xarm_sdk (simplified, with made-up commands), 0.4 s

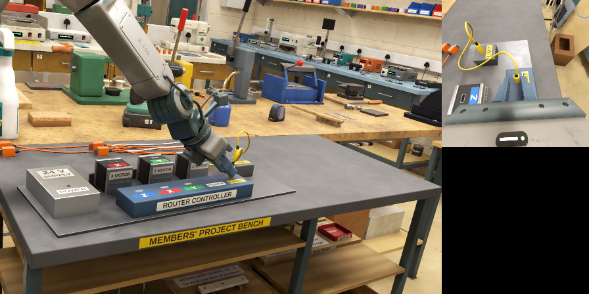R 714 -83 63, 75 5 -66, 8 -100 1, 24. Base. Camera 110 -858 398, 58 77 -28, 82 -56 15
arm.set_servo_cartesian([714.2, -83.2, 62.8, 179.4, -48.4, 4.9])
arm.set_gripper_position(182)
base.move(0.0, 0.0, 0.0)

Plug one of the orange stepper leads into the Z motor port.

arm.set_servo_cartesian([677.3, -37.1, 95.4, 180.0, -38.7, -4.1])
base.move(0.1, 0.0, 0.0)
